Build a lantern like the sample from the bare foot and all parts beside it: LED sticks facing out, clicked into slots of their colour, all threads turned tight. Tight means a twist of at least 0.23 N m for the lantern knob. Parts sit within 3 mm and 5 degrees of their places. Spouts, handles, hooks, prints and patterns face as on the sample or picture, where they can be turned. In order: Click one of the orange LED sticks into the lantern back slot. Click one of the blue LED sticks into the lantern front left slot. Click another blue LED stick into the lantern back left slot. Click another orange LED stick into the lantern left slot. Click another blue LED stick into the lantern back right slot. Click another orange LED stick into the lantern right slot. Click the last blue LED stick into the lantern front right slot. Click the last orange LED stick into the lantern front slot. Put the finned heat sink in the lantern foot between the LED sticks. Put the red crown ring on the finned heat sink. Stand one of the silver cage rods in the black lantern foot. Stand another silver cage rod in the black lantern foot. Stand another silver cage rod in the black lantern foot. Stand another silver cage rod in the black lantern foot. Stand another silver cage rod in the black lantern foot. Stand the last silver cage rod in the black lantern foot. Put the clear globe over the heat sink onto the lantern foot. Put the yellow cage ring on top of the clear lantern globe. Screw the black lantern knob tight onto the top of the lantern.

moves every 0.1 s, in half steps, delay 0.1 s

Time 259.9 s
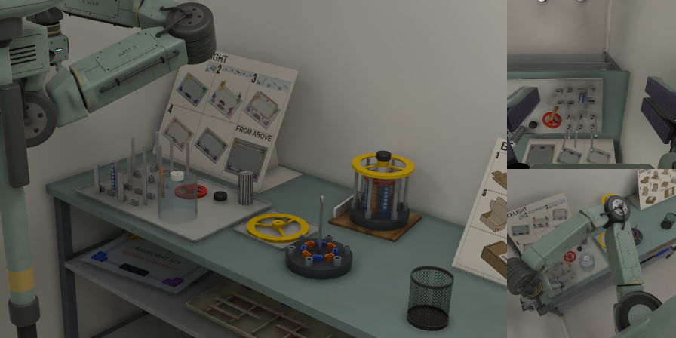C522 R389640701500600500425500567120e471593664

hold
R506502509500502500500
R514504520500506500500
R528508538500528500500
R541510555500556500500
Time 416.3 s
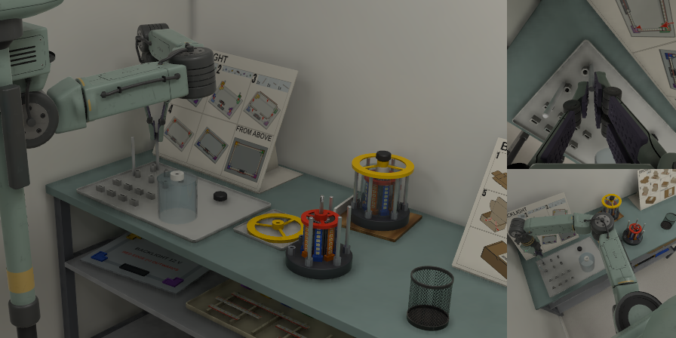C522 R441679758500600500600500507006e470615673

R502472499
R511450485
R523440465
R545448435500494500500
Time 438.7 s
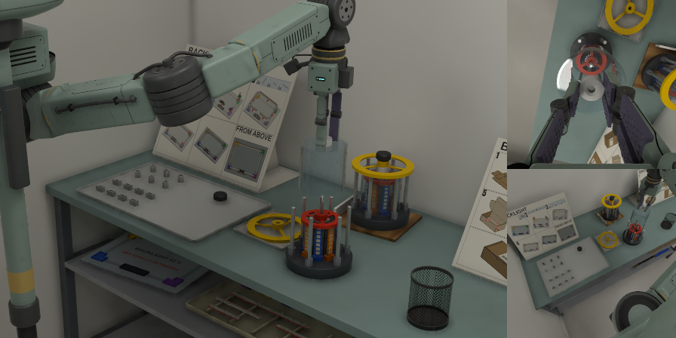C522 R537637637500600500538500593028e471598579

R499500503
hold
R500502500
R500512500
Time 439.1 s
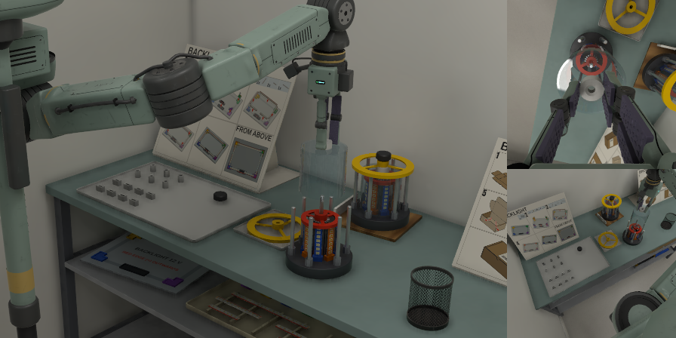C522 R536637637500600500538500593028e471598579

R500526500
R500540500
R500548500
R500554500
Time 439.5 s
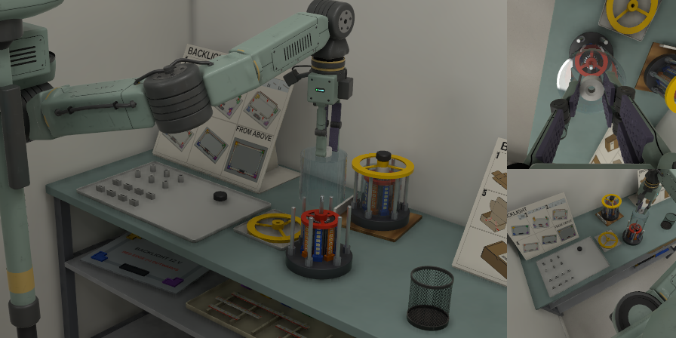C522 R537643637500600500538500593028e471602578

R500556500
R500554500
R498554501501500502500
R500546500
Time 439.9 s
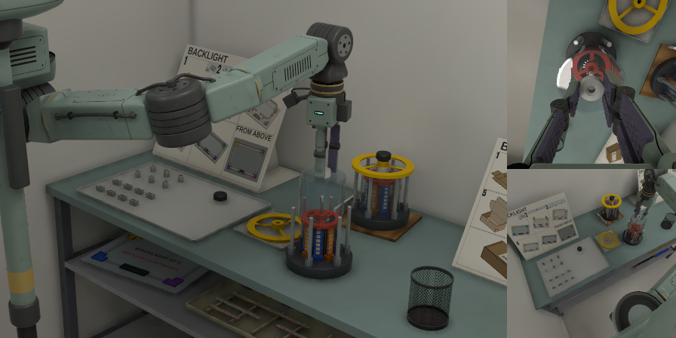C522 R537654637500600500538500593028e471608576

R500538500
R500528500
R500520500
R500516500
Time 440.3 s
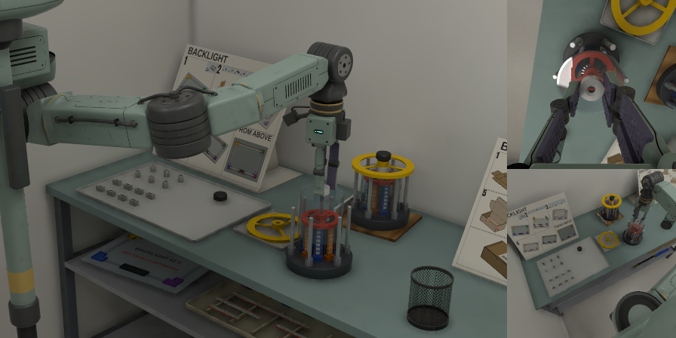C522 R536662637500600500538500593028e472611575

R500514500
hold
hold
hold
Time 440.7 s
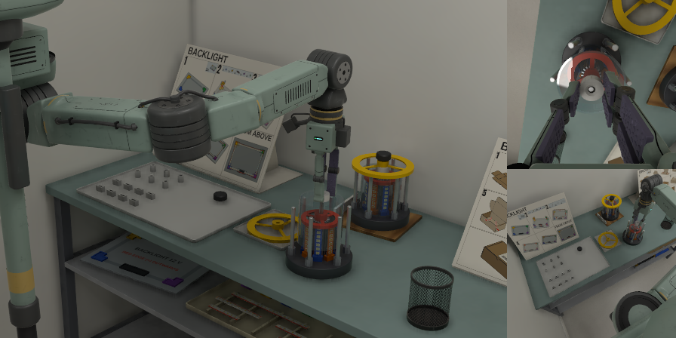C522 R537664637500600500538500593028e472612575

R500510500
R498522501
R498530501
R498530501
